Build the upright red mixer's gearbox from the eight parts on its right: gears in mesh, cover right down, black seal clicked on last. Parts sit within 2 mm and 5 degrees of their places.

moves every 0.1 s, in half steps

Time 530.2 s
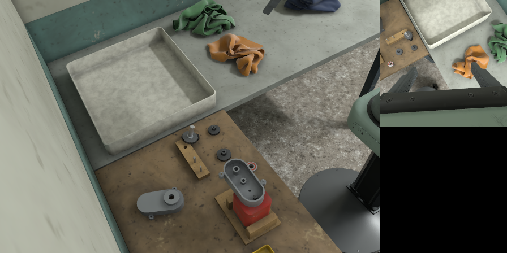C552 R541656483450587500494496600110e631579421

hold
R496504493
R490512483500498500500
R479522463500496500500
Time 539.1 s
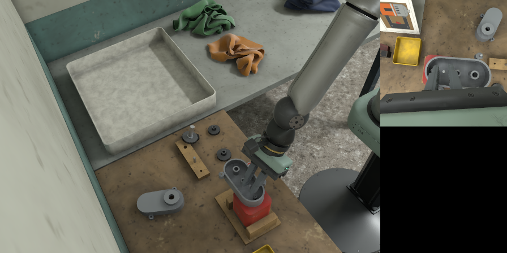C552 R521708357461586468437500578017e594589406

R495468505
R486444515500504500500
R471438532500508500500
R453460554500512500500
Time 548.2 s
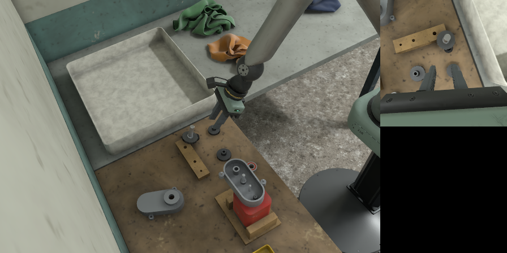C552 R501728427453587487474500597030e577604445

R494546531500508500500
R498528514
R499512504
hold
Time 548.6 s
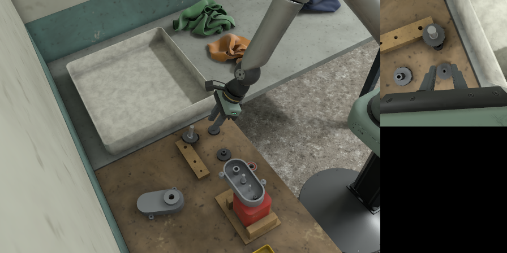C552 R499737433453587489478500598030e574609450

hold
R501512498500502500500
R501524498499502502500
R500526500
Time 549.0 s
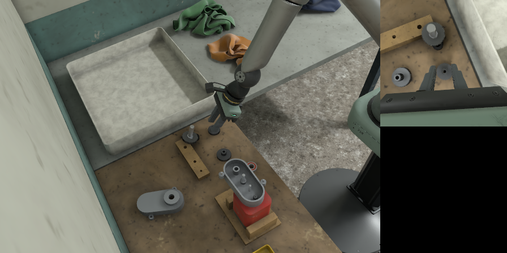C552 R499740432452587490479500598030e573612452

R500518500
R500510500
R500504500
hold
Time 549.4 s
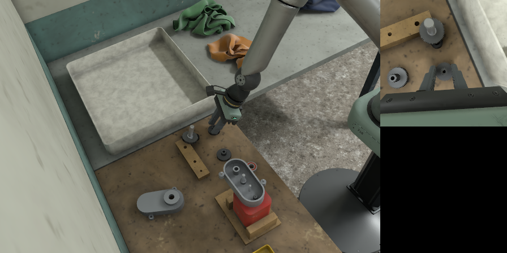C552 R499743433452587490479500598030e571614454

hold
R500500500500500500469
hold
hold
hold
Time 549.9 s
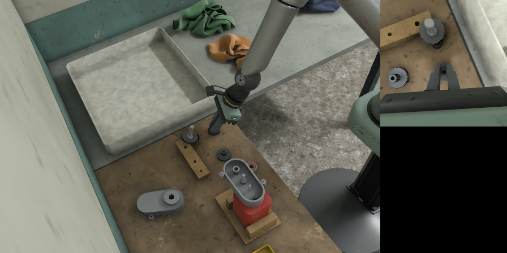C552 R499743433452587490479500598012e571614454

R500492500
R501478498
R505456483500496500500
R510436461500492500500
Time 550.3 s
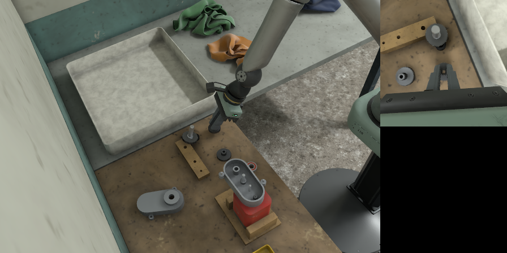C552 R500736430452587488477500597012e574610451

R515424442500488500500
R518424432500488500500
R521428427500488500500
R522430423500486500500
